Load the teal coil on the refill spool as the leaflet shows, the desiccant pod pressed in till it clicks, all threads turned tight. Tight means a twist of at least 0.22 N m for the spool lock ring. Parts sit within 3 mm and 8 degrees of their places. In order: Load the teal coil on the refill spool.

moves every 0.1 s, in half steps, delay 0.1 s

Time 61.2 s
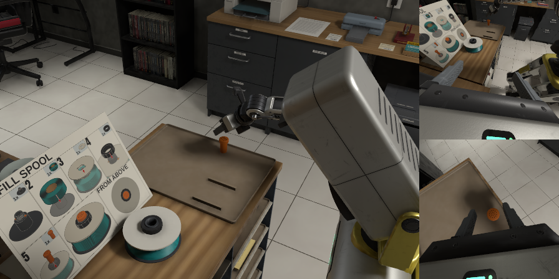C536 R512697538456574552576500565059e602648483 L476655324517544588595518473110e518675248

hold
hold
hold
hold
R498516501
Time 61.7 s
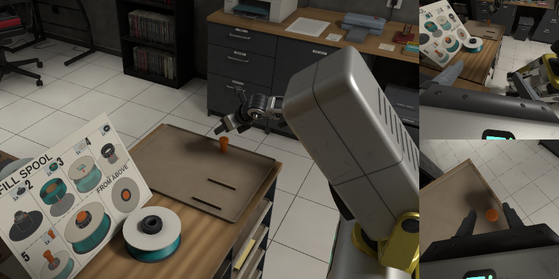C536 R512697539456573552576500565059e603648483 L476656324517544588595518473110e518675248

R497530502
R499536503
R501530502
R500526500
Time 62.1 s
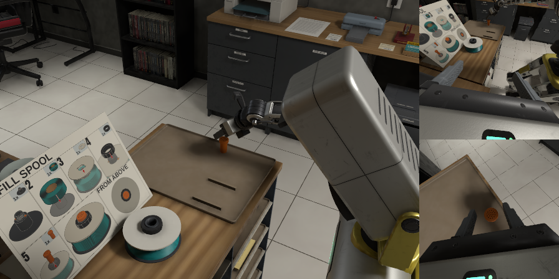C536 R512703539456573551576500565059e601649483 L476656324517544588595518473110e518675248

R499522498
R500514500
R500508500
hold
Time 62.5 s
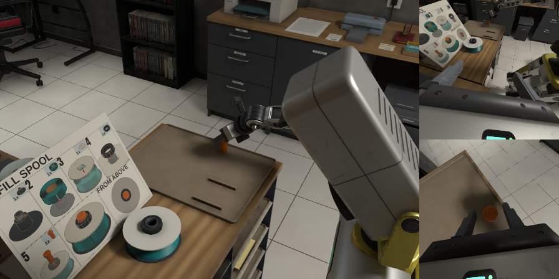C536 R512707539456573552576500565059e601650483 L476655324517544588595518473110e518675248

R500502500500502500460
R501500502500502500460
R501500502500500500460
R501500502500500500490
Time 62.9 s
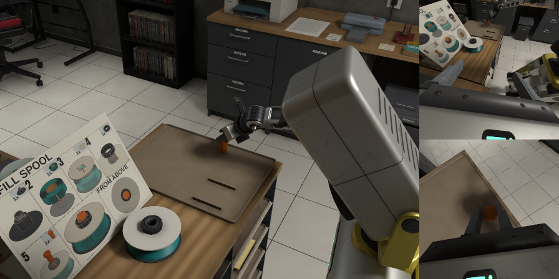C536 R512707539456573552576500565032e600651483 L476656324517544588595518473110e518675248

R501500502500500500490
R501500502500500500490
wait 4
R499474496
R494450487500496500500
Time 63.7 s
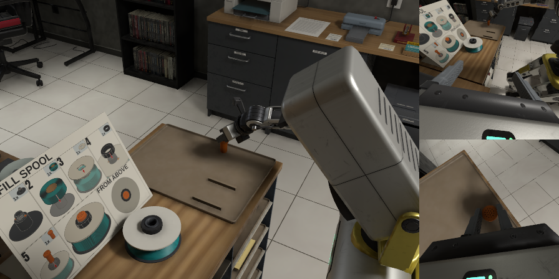C536 R512707540456573552576500565032e600651483 L476656324517544588595518473110e518675248

R478450455500484500500
R459462419500474500500
R449470400500468500500
R443472391500464500500
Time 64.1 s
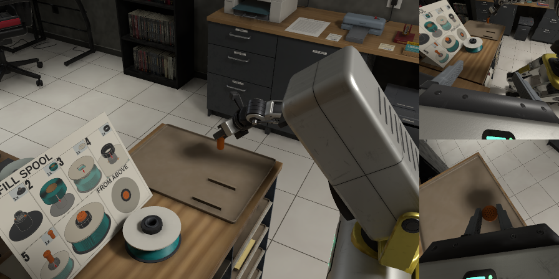C536 R507698530451573547569500573032e603648483 L476656324517544588595518473110e518675248

R443474387500462500500e485498503
R446474387498462501500e481496503
R446474387498464501500
R446474387500464500500
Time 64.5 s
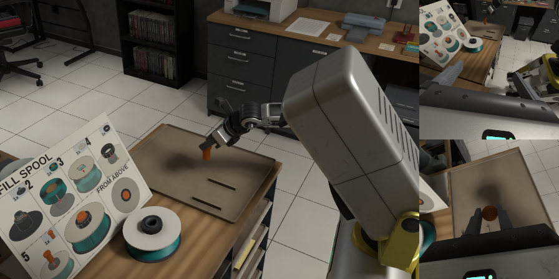C536 R495692506439573532546500589032e600647483 L476655324517544588595518473110e518675248

R446472387500464500500
R448474388499464498500
R449476392500464500500
R453476402498468501500
